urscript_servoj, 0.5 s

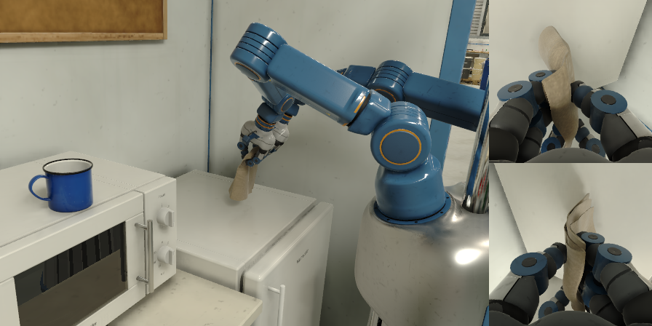R joints -52 89 -56 43 -115 -53 -32, 581 283 1035, 23 41 -88, -68 -58 -45, 1, tips 0 -13 118, 15 12 120, -15 11 121. L joints 56 45 56 112 79 -55 101, 522 341 1034, 41 23 -88, 59 67 45, 0, tips 0 8 116, 15 -16 118, -15 -15 118. Torso joints 286. Camera -715 722 1426, 91 -27 -31, -27 -96 5
servoj([-0.9138, 1.5611, -0.9723, 0.7582, -2.0109, -0.9329, -0.5521]) # right
rq_move(252) # right
set_thumb([0.000, -0.013, 0.118]) # right
set_index([0.015, 0.012, 0.120]) # right
set_middle([-0.015, 0.011, 0.121]) # right
servoj([0.9858, 0.7850, 0.9789, 1.9492, 1.3703, -0.9533, 1.7671]) # left
rq_move(254) # left
set_thumb([0.000, 0.008, 0.116]) # left
set_index([0.015, -0.016, 0.118]) # left
set_middle([-0.015, -0.015, 0.118]) # left
set_torso([0.286])

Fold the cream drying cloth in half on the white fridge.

servoj([-0.8376, 1.6365, -1.0054, 0.5328, -2.0325, -0.9570, -0.4358]) # right
rq_move(255) # right
set_thumb([0.000, 0.009, 0.103]) # right
set_index([0.015, -0.004, 0.111]) # right
set_middle([-0.015, -0.007, 0.111]) # right
servoj([0.9870, 0.7951, 0.9590, 1.9036, 1.3341, -0.9321, 1.7487]) # left
rq_move(255) # left
set_thumb([0.000, -0.008, 0.104]) # left
set_index([0.015, -0.002, 0.110]) # left
set_middle([-0.015, -0.001, 0.110]) # left
